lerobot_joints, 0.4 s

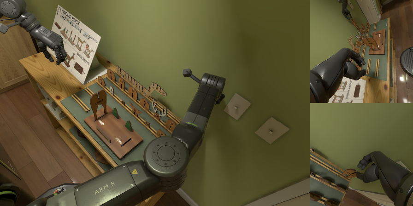R joints 99 23 -103 40 93 -55 17, 717 -241 1111, -1 1 -100, 100 5 -1, 14, tips 15 32 125, 23 61 126, 6 61 126, -10 40 66, -21 39 60. L joints 89 83 -72 115 111 -71 -22, 374 311 1153, 0 0 -100, -58 82 0, 14, tips 15 -32 124, 23 -61 126, 7 -62 126, -10 -40 66, -22 -39 60. Torso joints 377. Base. Camera 145 -382 1703, 54 36 -76, 68 -72 14
{"right_j1.pos": 99.0, "right_j2.pos": 22.5, "right_j3.pos": -103.0, "right_j4.pos": 39.9, "right_j5.pos": 93.1, "right_j6.pos": -54.8, "right_j7.pos": 16.6, "right_grip.pos": 15, "right_thumb_x.pos": 14.7, "right_thumb_y.pos": 32.0, "right_thumb_z.pos": 124.6, "right_index_x.pos": 23.5, "right_index_y.pos": 61.3, "right_index_z.pos": 125.5, "right_middle_x.pos": 6.2, "right_middle_y.pos": 61.4, "right_middle_z.pos": 125.6, "right_ring_x.pos": -10.0, "right_ring_y.pos": 40.4, "right_ring_z.pos": 66.1, "right_little_x.pos": -21.2, "right_little_y.pos": 38.8, "right_little_z.pos": 59.6, "left_j1.pos": 89.4, "left_j2.pos": 82.8, "left_j3.pos": -71.7, "left_j4.pos": 114.7, "left_j5.pos": 111.1, "left_j6.pos": -71.5, "left_j7.pos": -22.2, "left_grip.pos": 15, "left_thumb_x.pos": 14.9, "left_thumb_y.pos": -31.9, "left_thumb_z.pos": 124.3, "left_index_x.pos": 23.5, "left_index_y.pos": -60.9, "left_index_z.pos": 125.9, "left_middle_x.pos": 6.6, "left_middle_y.pos": -61.7, "left_middle_z.pos": 125.8, "left_ring_x.pos": -10.1, "left_ring_y.pos": -40.2, "left_ring_z.pos": 65.9, "left_little_x.pos": -21.5, "left_little_y.pos": -38.7, "left_little_z.pos": 59.8, "t1.pos": 377.2, "forward.pos": 0.0, "left.pos": 0.0, "turn_left.pos": 0.0}

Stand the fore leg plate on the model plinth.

{"right_j1.pos": 98.0, "right_j2.pos": 22.5, "right_j3.pos": -104.3, "right_j4.pos": 40.6, "right_j5.pos": 90.4, "right_j6.pos": -52.9, "right_j7.pos": 21.3, "right_grip.pos": 15, "right_thumb_x.pos": 14.7, "right_thumb_y.pos": 31.7, "right_thumb_z.pos": 124.6, "right_index_x.pos": 23.5, "right_index_y.pos": 61.3, "right_index_z.pos": 125.5, "right_middle_x.pos": 6.2, "right_middle_y.pos": 61.4, "right_middle_z.pos": 125.6, "right_ring_x.pos": -10.1, "right_ring_y.pos": 40.6, "right_ring_z.pos": 65.7, "right_little_x.pos": -20.9, "right_little_y.pos": 38.8, "right_little_z.pos": 59.6, "left_j1.pos": 89.4, "left_j2.pos": 82.8, "left_j3.pos": -71.7, "left_j4.pos": 114.8, "left_j5.pos": 111.2, "left_j6.pos": -71.5, "left_j7.pos": -22.2, "left_grip.pos": 15, "left_thumb_x.pos": 14.9, "left_thumb_y.pos": -31.1, "left_thumb_z.pos": 124.4, "left_index_x.pos": 23.5, "left_index_y.pos": -60.9, "left_index_z.pos": 125.8, "left_middle_x.pos": 6.6, "left_middle_y.pos": -61.7, "left_middle_z.pos": 125.8, "left_ring_x.pos": -10.2, "left_ring_y.pos": -40.4, "left_ring_z.pos": 65.2, "left_little_x.pos": -20.9, "left_little_y.pos": -38.9, "left_little_z.pos": 59.1, "t1.pos": 377.2, "forward.pos": -0.1, "left.pos": -0.1, "turn_left.pos": 0.0}
